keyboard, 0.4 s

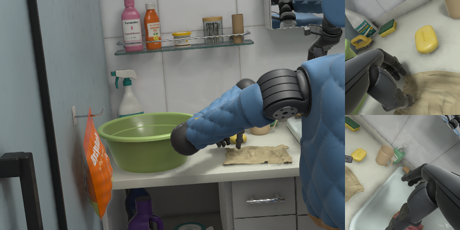R 437 313 1752, 0 100 0, -12 0 99, 96, tips 17 -13 122, 29 106 123, 6 107 125, -18 107 121. L 156 532 1818, 1 100 -1, 60 -1 -80, 43, tips 17 -17 123, 26 -76 125, 6 -76 125, -15 -76 121. Camera 567, -2 22 97, 100 8 0

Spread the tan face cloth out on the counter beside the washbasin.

L> a1 f18 s3 x3 thumb 0 1 0 middle 0 1 0
